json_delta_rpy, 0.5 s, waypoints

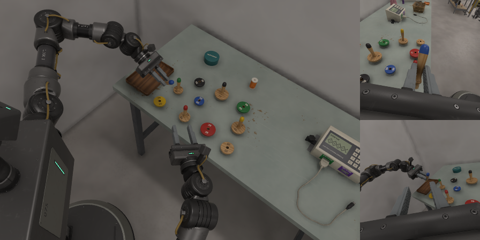R 514 181 320, -10 99 -6, 97 9 -21, 42. L 482 487 205, 66 -59 -47, -71 -70 -11, 15. Camera 419 -296 1120, 10 54 -84, 99 -10 5

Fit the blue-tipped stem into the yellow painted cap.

{"right": {"position": {"x": 16.3, "y": 104.9, "z": -12.0}, "rotation": {"roll": 2.0, "pitch": -2.3, "yaw": -1.7}}, "left": {"position": {"x": 30.6, "y": -98.5, "z": 55.0}, "rotation": {"roll": -14.7, "pitch": -13.3, "yaw": -1.1}, "grip": 0.00}}
